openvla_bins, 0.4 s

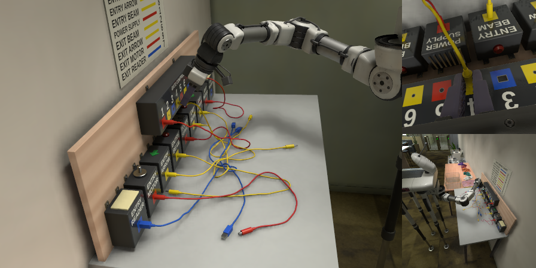R -48 -106 1137, -44 73 52, -22 48 -85, 11. Base. Camera 643, -8 -88 -47

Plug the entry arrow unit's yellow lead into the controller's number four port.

122 128 131 128 128 131 0 128 128 128
